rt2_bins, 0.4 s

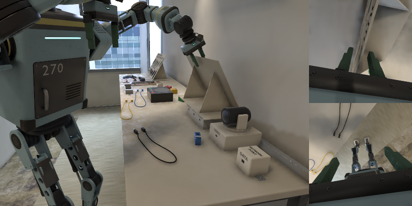R 362 -50 405, 0 0 -100, 0 -100 0, 110. L 580 447 305, 39 33 -86, -71 -49 -51, 36. Base. Camera 786 -583 417, -40 86 -31, 91 41 -1

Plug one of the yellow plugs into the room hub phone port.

0 128 128 128 128 128 128 0 120 122 145 128 128 128 172 128 128 128
